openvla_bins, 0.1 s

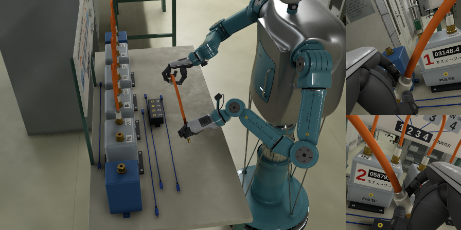R -8 -138 1744, -32 90 28, -94 -33 0, 7, tips 18 31 106, 18 61 108, 7 45 63. L 51 80 1490, -42 54 73, 82 -12 56, 7, tips 19 -31 106, 18 -61 108, 6 -44 63. Base. Camera 1204, -1 -78 -63

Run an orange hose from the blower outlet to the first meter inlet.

125 132 112 115 133 133 0 128 128 128 128 128 128 128 128 128 122 126 123 139 120 129 0 128 128 128 128 128 128 128 128 128 128 128 128
